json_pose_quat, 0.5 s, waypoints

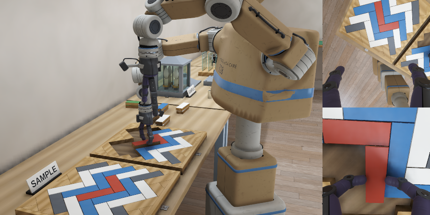R 376 -212 40, 0 0 -100, -18 98 0, 32, tips 0 -26 131, 0 23 131. L 442 167 330, 0 0 -100, 0 -100 0, 126, tips 0 75 146, 0 -74 147. Base. Camera 665 1171 638, -24 -92 -30, -97 25 -1
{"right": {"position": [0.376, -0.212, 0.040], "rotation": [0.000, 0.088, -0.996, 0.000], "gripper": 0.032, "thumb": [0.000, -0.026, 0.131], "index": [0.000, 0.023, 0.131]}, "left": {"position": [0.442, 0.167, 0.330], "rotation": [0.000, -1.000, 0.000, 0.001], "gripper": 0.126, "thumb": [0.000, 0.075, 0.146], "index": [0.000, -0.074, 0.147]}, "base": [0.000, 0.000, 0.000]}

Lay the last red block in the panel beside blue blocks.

{"right": {"position": [0.375, -0.211, 0.030], "rotation": [0.001, 0.084, -0.996, -0.001], "gripper": 0.018, "thumb": [0.000, -0.016, 0.126], "index": [0.000, 0.008, 0.124]}, "left": {"rotation": [0.001, -1.000, 0.000, 0.000]}}
